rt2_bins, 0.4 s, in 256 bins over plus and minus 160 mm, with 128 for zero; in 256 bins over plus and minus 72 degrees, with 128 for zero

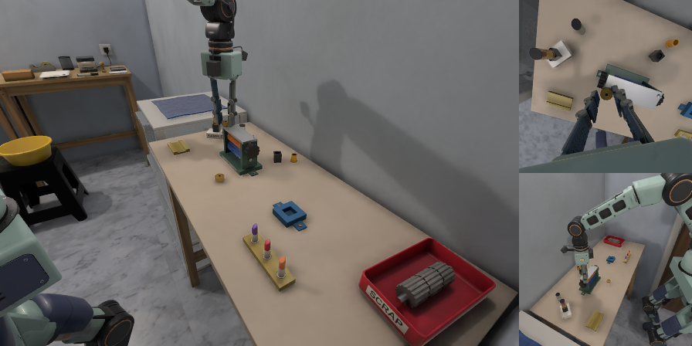R 605 71 127, 0 0 -100, 22 -98 0, 31. Base. Camera 94 -440 388, 68 50 -54, 60 -80 1

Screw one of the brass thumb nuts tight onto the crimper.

0 127 128 127 128 128 140 183 128 128 128
